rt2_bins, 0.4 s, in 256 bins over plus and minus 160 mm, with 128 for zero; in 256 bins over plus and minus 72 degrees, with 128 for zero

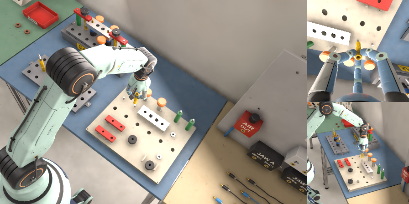R 503 -86 117, 0 0 -100, 26 97 0, 12, tips 0 -12 147, 13 7 146, -12 7 147. Base. Camera -61 -377 1149, 48 18 -86, 57 -81 16

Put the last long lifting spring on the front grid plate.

0 123 138 138 128 128 128 255 128 128 128 128 128 128 128 128 128 128 128 128
